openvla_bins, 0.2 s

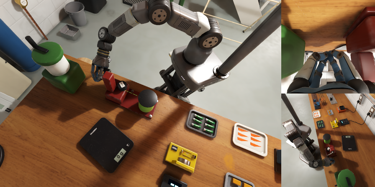R -233 -76 726, -30 92 26, 51 39 -77, 0, tips 0 -4 123, 6 0 122, 0 4 122, -6 0 124. Camera 721, 5 -42 -90

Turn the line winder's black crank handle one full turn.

120 149 129 128 128 128 0 128 120 138 137 128 143 128 136 144 120 128 144
